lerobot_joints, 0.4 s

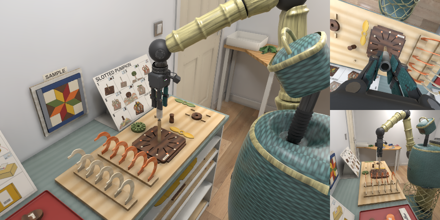R joints 167 7 31 113 -15 -60 37, 573 -13 249, 1 0 -100, 0 100 0, 23. Torso joints 463. Camera 37 721 803, 48 -69 -54, -82 -58 2
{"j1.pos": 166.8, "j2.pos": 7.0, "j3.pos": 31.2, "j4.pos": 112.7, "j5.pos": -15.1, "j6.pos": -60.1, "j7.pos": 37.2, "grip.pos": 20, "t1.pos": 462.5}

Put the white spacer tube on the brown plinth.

{"j1.pos": 165.6, "j2.pos": 7.3, "j3.pos": 31.6, "j4.pos": 113.7, "j5.pos": -16.4, "j6.pos": -58.3, "j7.pos": 38.4, "grip.pos": 0, "t1.pos": 462.3}
